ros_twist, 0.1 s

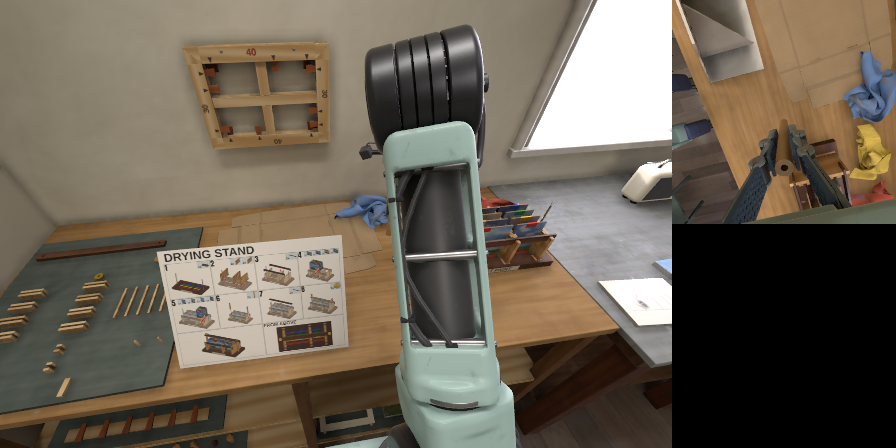R 565 -111 263, 0 0 -100, 100 0 0, 17. Base. Camera 3 124 746, 74 -11 -67, -15 -99 0

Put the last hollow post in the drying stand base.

twist: {linear: {x: 0.000, y: 0.000, z: 0.000}, angular: {x: 0.00, y: 0.00, z: 0.00}}
gripper: {position: 0.009}
cmd_vel: {linear: {x: 0.000, y: -0.071}, angular: {z: 0.00}}
